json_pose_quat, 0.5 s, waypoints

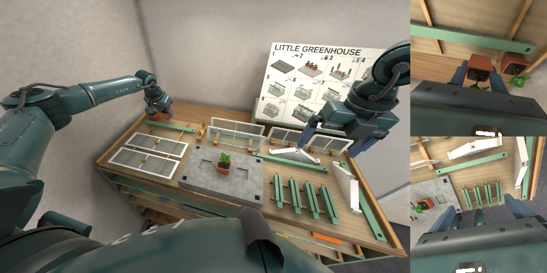R 437 -216 209, 1 0 -100, 0 -100 0, 110. L 628 373 75, 34 -3 -94, 8 100 0, 47. Base. Camera 108 22 493, 69 20 -70, 27 -96 0
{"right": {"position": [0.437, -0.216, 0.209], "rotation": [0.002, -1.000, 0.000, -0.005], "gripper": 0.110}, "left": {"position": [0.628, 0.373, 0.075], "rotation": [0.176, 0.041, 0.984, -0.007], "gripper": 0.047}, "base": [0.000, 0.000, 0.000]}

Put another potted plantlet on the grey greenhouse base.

{"left": {"position": [0.549, 0.274, 0.086], "rotation": [0.165, 0.311, 0.934, -0.055], "gripper": 0.037}}
